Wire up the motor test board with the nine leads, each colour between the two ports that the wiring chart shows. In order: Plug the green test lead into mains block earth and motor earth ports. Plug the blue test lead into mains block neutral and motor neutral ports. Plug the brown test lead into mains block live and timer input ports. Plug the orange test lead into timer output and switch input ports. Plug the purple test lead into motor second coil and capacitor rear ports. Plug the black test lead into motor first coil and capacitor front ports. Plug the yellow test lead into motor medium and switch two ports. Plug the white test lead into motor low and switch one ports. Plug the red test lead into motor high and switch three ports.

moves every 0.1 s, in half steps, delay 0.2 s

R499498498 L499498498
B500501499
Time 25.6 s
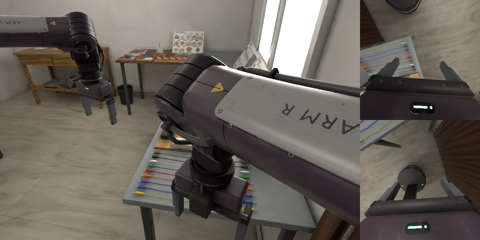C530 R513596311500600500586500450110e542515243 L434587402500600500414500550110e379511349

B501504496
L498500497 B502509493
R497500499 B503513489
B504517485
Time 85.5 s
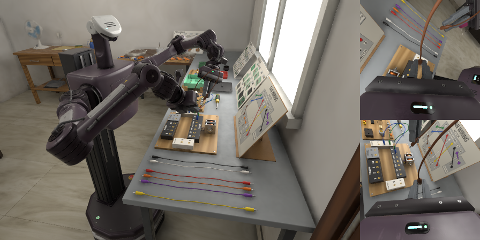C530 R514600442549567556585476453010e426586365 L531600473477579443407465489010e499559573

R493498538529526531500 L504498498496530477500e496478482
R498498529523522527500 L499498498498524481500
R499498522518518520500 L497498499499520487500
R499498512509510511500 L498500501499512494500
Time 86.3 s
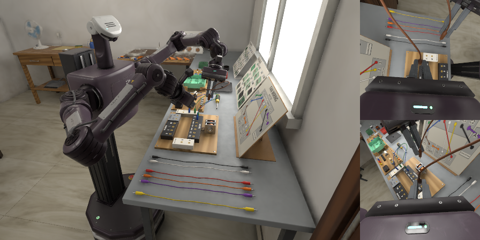C530 R513600454545564563570519431010e432590368 L533600473478582447403487520010e498554569

hold
L496498500
hold
L496500502
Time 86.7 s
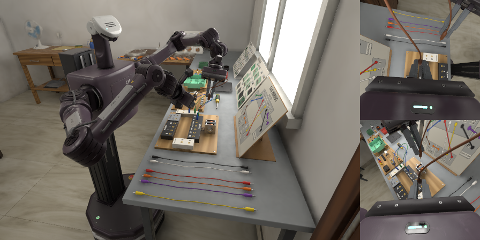C530 R513600454545564563570519431010e432590368 L533600473478582447403487520010e498554569

hold
hold
hold
B499500504
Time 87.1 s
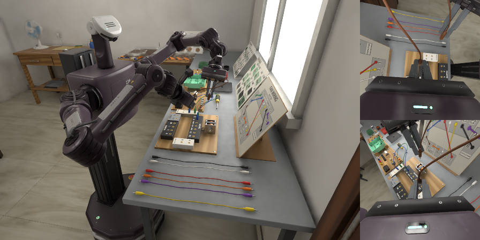C530 R513600454545564563570519431010e432590368 L533600473478582447403487520010e498554569

B495501514
B489502529
B484503544
B480504555
B477504563
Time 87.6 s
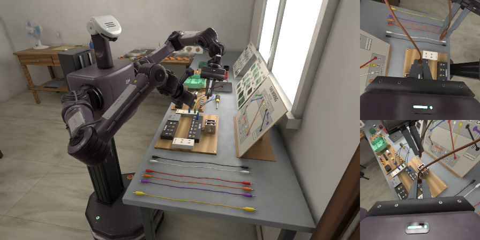C530 R512600462541564566574519435010e439590373 L531601482481582446402487514010e487554579

B475504568
B475503570
B476503567
L497498496 B478503561
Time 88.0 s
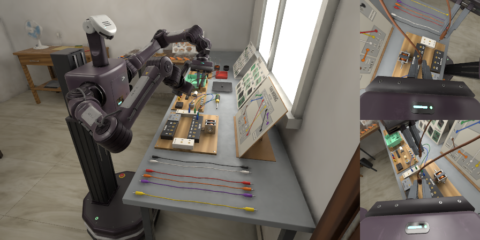C530 R507600491527564572585519451010e453590388 L521600514492582443401487494010e459554600

B481503551
B486503539
B491502525
B497501511
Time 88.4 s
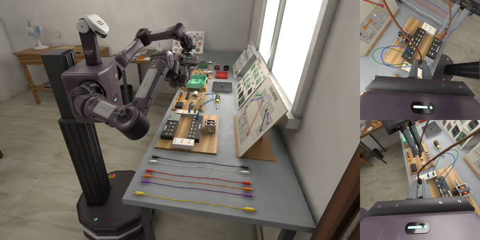C530 R497600513514564576592519467010e462590402 L507600539503582443404487477010e434554612

hold
hold
hold
hold
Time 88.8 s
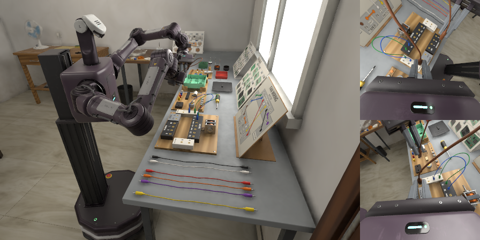C530 R496600517512564576593519470010e463590404 L506601542504582443404487474010e431554613

hold
hold
hold
hold
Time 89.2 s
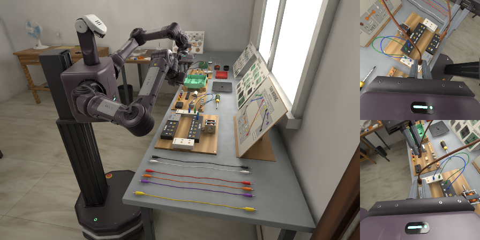C530 R495600517512564576593519470010e463590404 L505600543504582443404487474010e431554613

hold
hold
R496532506 L496530496
R495568516498500498500 L494566494498500498500
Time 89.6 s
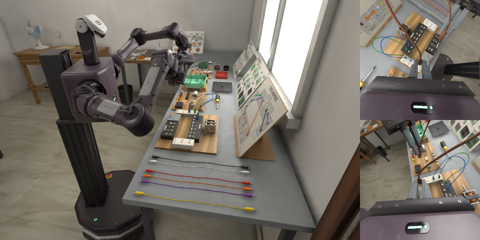C530 R495600517512564576593519470010e463590404 L505600543504582443404487474010e431554613

R497594534492500490500 L494594490490500490500
R496608548485500481500 L493606486483500479500
R494608544483500479500 L491608488479498477500
R493600530485500481500 L492598492481498479500
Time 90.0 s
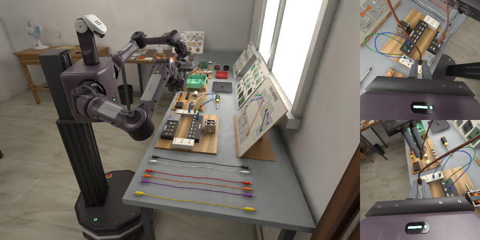C530 R495616522515566573594513469010e465597407 L505616540508579440404491475010e429567621

R495582512490500490500e503526512 L494580494489500487500
R498560500e496520498 L496558496e502518504
R498532494 L498532498
hold
